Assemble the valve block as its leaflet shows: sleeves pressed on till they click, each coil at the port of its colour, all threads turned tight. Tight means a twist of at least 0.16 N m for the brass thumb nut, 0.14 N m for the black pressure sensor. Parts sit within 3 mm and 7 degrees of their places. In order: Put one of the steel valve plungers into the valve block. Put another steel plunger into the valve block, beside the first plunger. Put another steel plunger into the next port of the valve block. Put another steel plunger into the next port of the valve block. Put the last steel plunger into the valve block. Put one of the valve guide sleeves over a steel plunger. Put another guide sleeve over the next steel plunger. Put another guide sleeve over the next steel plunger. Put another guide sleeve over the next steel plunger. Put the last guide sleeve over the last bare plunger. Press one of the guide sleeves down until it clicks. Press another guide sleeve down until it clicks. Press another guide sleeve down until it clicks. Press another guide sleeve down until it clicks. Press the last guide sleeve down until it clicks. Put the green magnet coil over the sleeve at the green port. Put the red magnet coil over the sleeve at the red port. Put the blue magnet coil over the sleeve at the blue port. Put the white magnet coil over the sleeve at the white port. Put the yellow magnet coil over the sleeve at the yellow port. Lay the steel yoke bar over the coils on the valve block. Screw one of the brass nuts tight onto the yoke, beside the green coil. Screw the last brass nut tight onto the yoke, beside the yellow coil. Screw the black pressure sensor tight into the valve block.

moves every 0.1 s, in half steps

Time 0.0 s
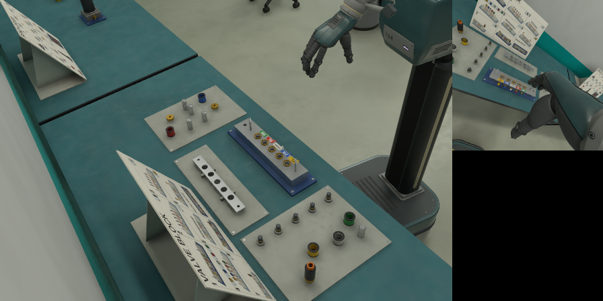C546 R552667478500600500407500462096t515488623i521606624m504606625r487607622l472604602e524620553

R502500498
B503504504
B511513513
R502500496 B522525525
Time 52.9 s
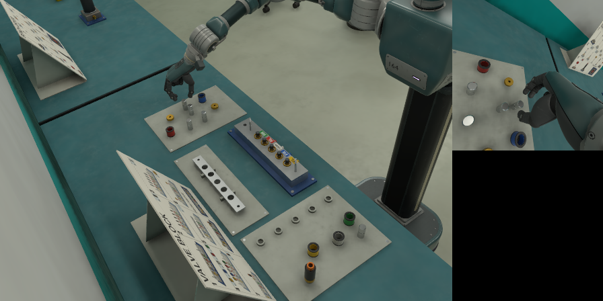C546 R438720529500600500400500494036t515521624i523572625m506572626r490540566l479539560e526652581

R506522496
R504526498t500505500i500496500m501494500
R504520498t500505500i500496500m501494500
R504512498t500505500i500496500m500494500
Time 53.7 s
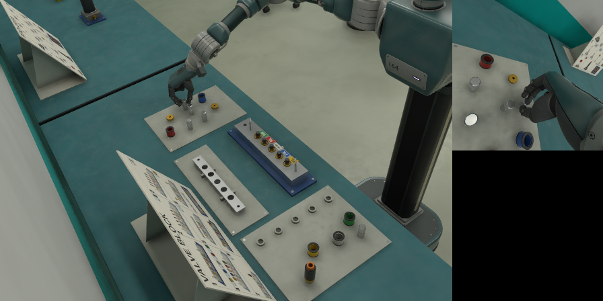C546 R439726528500600500400500494013t515532625i523562626m507558626r490540566l479539560e525653580

Ri500494500
Ri500495500
Rt500501500i500499500m500498499
Rt501507499i500499499m500496498r500500499l500500499
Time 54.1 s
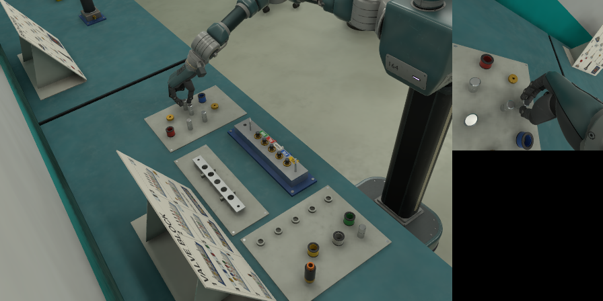C546 R439726528500600500400500494012t515530624i524558626m507558626r490540566l479539560e525653580

Rt501509498i499498498m499495498r500500497l500500497
R502490500t501507499m499496499l501500497
R502480500t500505499r500500497
R504468500m500497499r500500497l500501498
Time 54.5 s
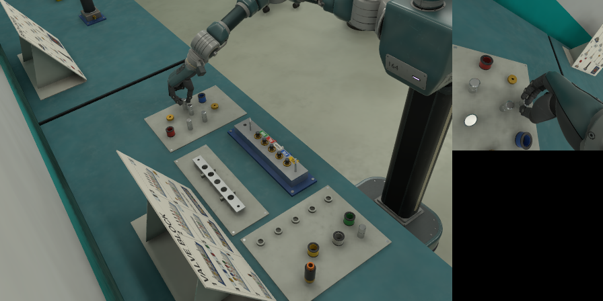C546 R439724528500600500400500494010t515532624i523558625m506557626r490540563l479539557e526653581

R504464500i500497500r500501498
R502468500r500501498l500501498
R502476500
hold
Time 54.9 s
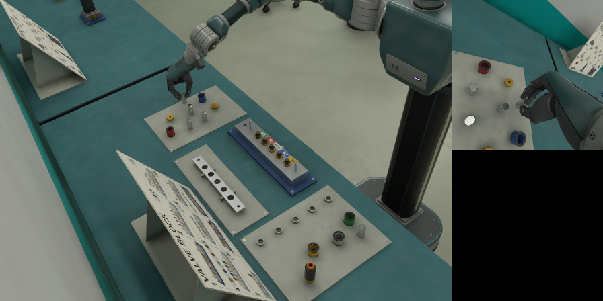C546 R439718528500600500400500494010t515532624i524558626m506557626r490541560l479540555e527652582

R504492498
hold
R502496500
R502498500
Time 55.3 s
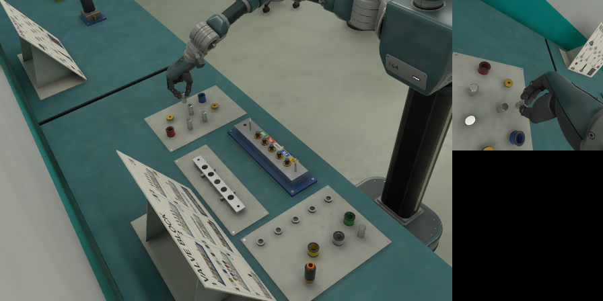C546 R439717528500600500400500494010t515532624i524558626m506557626r490541560l479540554e527652582

hold
R504496498
R506480498500498500500
R508460494500494500500
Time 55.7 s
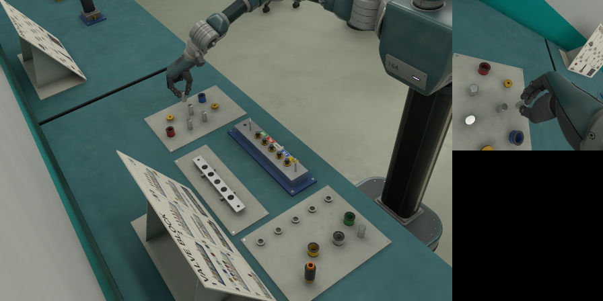C546 R439715528500600500400500493010t515532624i524558626m506557626r490541560l479540554e527652582

R522440482500488500500
R540432468500486500500
R558440455500484500500
R573456443502482500500
